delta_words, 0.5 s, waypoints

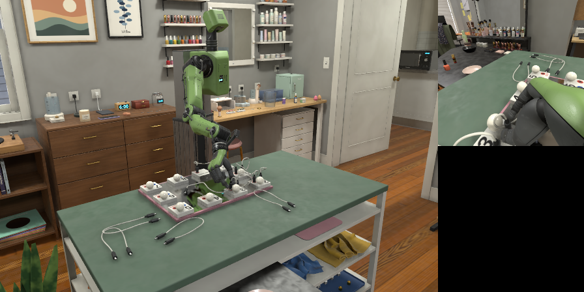R 29 520 1215, 45 81 -36, -63 0 -78, 10, tips 15 29 124, 15 64 125, 7 43 73, -10 40 66. Base. Camera 1415, -1 29 96, 100 2 0

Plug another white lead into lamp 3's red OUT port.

R right 1 up 1 away 1 close 8t500505500i500495500m500500501r499500500 B500500500
